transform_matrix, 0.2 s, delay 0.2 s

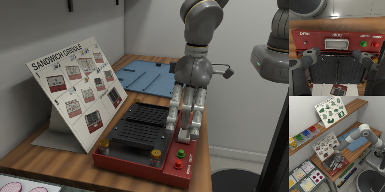R 402 387 978, 1 2 -100, 7 100 2, 84, tips 0 -55 176, 30 124 158, 0 52 178, -30 125 157. Base. Camera 403 980 1301, 20 -89 -42, -97 -23 3
matrix: -0.998 0.068 0.007 0.402 0.068 0.998 0.019 0.387 -0.006 0.019 -1.000 0.978; gripper: 0.084; thumb: 0.000 -0.055 0.176; index: 0.030 0.124 0.158; middle: 0.000 0.052 0.178; ring: -0.030 0.125 0.157
base: 0.000 0.000 0.000

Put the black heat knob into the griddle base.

matrix: -0.987 0.159 0.009 0.416 0.160 0.987 0.017 0.337 -0.007 0.018 -1.000 0.979; gripper: 0.048; thumb: 0.000 -0.036 0.176; middle: 0.000 0.033 0.178; ring: -0.030 0.124 0.157
